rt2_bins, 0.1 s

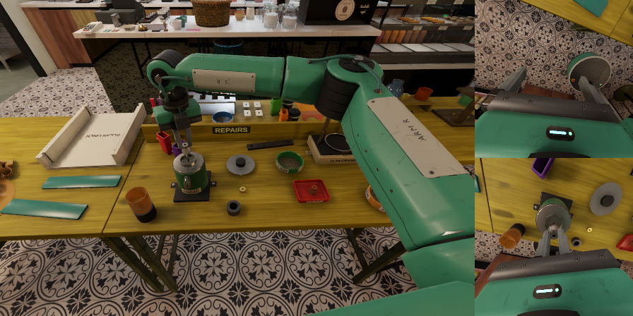R 614 61 193, -1 0 -100, 30 -96 -1, 17. L 379 571 274, 0 0 -100, 0 -100 0, 110. Base. Head -10 44. Camera 135 -11 578, 71 -13 -70, -17 -99 0

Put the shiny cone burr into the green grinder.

0 128 129 127 128 128 128 254 128 128 128 128 128 128 0 128 128 128 128 128
